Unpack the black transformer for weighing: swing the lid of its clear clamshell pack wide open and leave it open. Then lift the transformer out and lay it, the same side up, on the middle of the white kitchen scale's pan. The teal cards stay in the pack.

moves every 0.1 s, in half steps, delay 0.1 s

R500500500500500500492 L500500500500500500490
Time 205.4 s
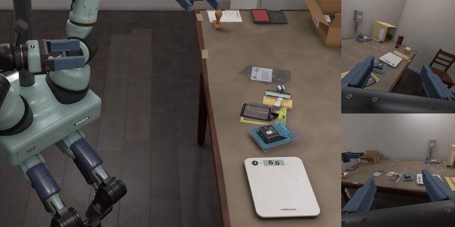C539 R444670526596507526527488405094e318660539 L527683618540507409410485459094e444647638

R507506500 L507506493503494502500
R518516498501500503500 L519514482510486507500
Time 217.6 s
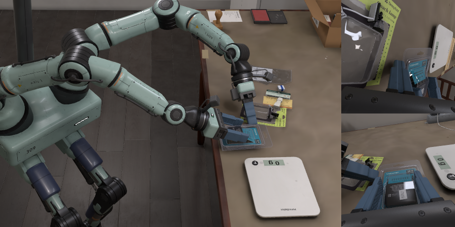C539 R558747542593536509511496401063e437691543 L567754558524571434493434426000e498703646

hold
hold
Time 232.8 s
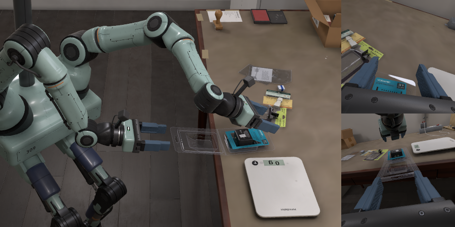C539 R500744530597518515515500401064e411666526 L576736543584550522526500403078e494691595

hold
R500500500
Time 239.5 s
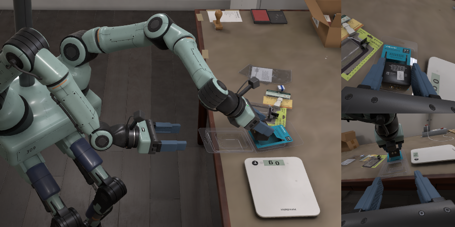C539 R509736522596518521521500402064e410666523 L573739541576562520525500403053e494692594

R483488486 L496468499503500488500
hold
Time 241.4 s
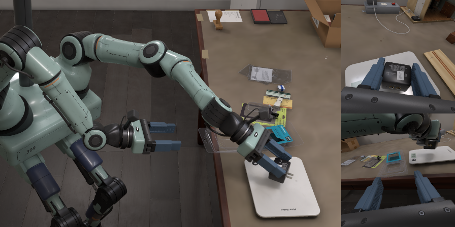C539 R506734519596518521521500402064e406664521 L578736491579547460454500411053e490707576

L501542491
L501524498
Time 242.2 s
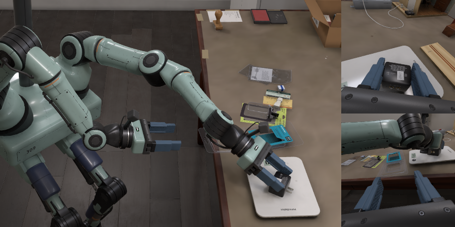C539 R506734519596518521521500402064e406664521 L579744487577546456450501413053e490713574

hold
hold
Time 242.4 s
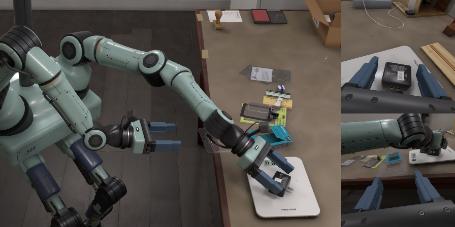C539 R506734520596518521521500402064e406664521 L579744487577546456450501414078e490713574

L497500501
L491492506
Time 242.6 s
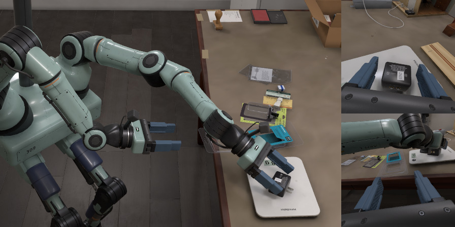C539 R506734520596518521521500402064e406664521 L579744487577546456450501413078e490713574

L482482512
L468468520
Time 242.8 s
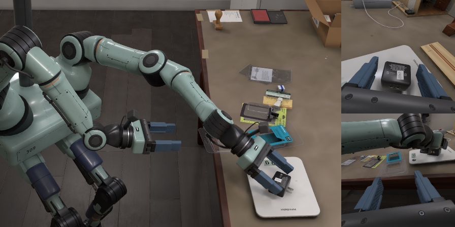C539 R506734520596518521521500402064e406664521 L578744487577546456450501414078e490712575

L455456525
L447450530e513428564
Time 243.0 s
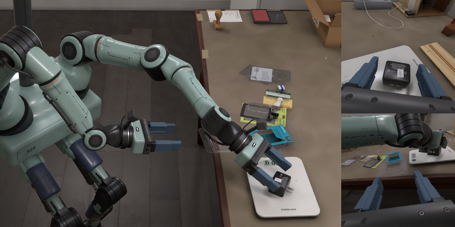C539 R506734520596518521521500402064e406664521 L576742489577546456450501414078e492708578

L446450532
L455458525
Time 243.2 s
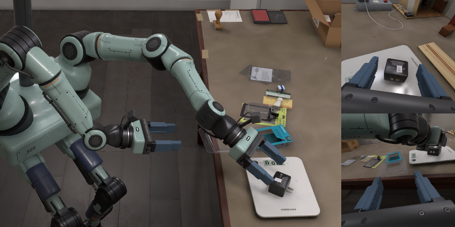C539 R506734520596518521521500402064e406664521 L572737491577546456450501414078e493701584

L466468519
hold
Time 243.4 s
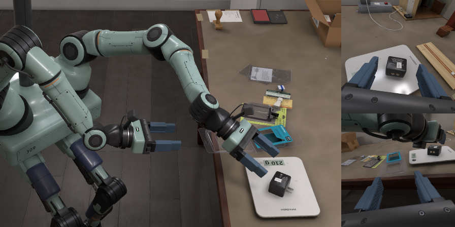C539 R506734520596518521521500402064e406664521 L568733494577546456450501413078e493696588

L492494505
hold
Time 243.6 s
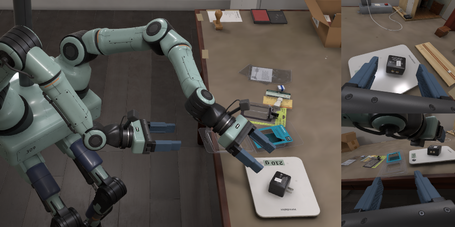C539 R506734520596518521521500402064e406664521 L565731495577546456450501414078e493694590

hold
hold
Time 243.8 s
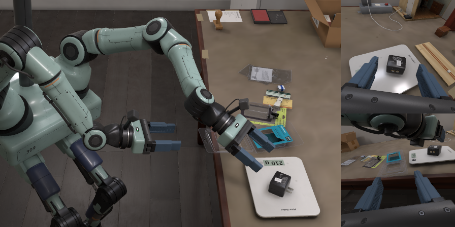C539 R506734520596518521521500402064e406664521 L565731495577546456450501414078e493694590

hold
L500500500
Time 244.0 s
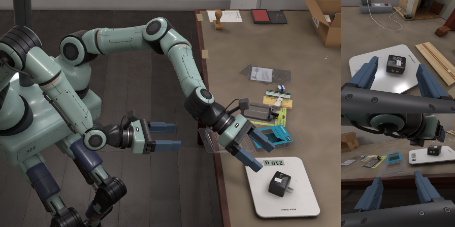C539 R506734520596518521521500402064e406664521 L565731495577546456450501414078e493693590

hold
hold
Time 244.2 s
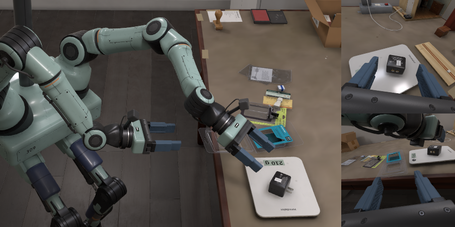C539 R506734520596518521521500402064e406664521 L565731495577546456450501414078e493693590

hold
hold
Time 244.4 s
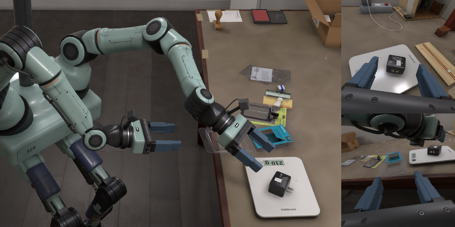C539 R506734520596518521521500402064e406664521 L565731495577546456450501414078e493693590

done
